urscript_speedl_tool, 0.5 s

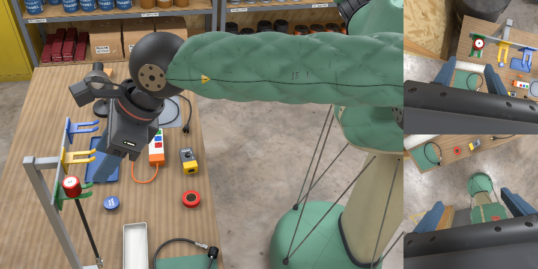R 83 365 921, 0 100 0, -3 0 100, 110. L -160 491 433, -52 85 -6, -11 0 99, 55. Camera 1938, 0 71 71, 100 0 0

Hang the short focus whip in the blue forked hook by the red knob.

speedl(in_tool([-0.001, 0.001, 0.000, 0.00, 0.00, 0.00]), a=5) # right
rq_move(0) # right
speedl(in_tool([0.034, 0.024, 0.043, 0.01, 0.09, -0.01]), a=5) # left
rq_move(128) # left
